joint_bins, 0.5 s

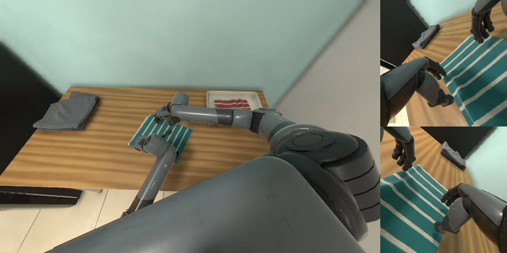R joints 35 40 -58 96 47 -44 6, 564 -42 857, 1 3 -100, 62 78 3, 57, tips 17 10 123, 27 83 125, 6 83 124, -16 83 121. L joints -3 6 -47 103 -36 -93 82, 439 79 856, 2 2 -100, -78 -63 -3, 56, tips 17 -11 123, 27 -83 125, 6 -83 125, -16 -83 121. Torso joints 746. Base. Head -22 58. Camera 114 -26 1486, 49 -20 -85, -38 -93 0

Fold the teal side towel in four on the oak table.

132 126 124 121 139 133 114 150 128 128 128 128 128 128 128 128 128 128 128 128 136 132 122 121 135 121 143 149 128 128 128 128 128 128 128 128 128 128 128 128 128 128 128 128 128 128
